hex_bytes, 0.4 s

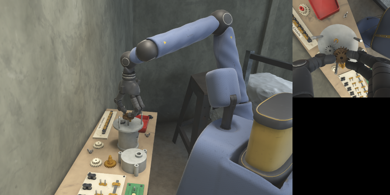R -68 498 1002, 0 100 1, 81 1 -59, 24, tips 0 -25 159, 15 21 161, -15 21 160. Base. Camera 695, 1 38 93, 100 -4 0

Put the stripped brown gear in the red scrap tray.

99F73069B7FF8129C9EFB800800800800800800800800800800800800
